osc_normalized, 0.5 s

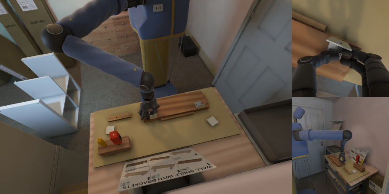R 685 -267 61, 0 0 -100, 31 -95 0, 2, tips 0 -14 158, 15 10 160, -15 10 160. Camera 1126 -333 914, -57 7 -82, 23 97 -7

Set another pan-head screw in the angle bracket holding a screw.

[-0.004, 0.000, -0.002, 0.000, 0.000, 0.000, 0.87, 0.000, -0.032, 0.006, 0.000, 0.038, 0.007, 0.000, 0.025, -0.001]
